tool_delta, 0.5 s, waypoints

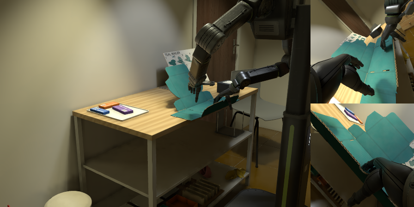R 387 524 1763, -4 100 3, -85 -5 52, 81, tips 13 -10 103, 18 89 104, 3 90 105, -11 90 102, -24 88 86. L 213 424 1627, -2 95 30, -7 30 -95, 65, tips 13 -2 106, 18 -78 106, 4 -80 105, -10 -82 102, -23 -84 88. Base. Camera 1339, 0 27 96, 100 1 0

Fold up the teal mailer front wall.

R500498511500500500500t500500500i500500500m500500500r500500500l500499500 L531517501517486459507t500505499i500496499m500498500r500500500l500501501 B500500500
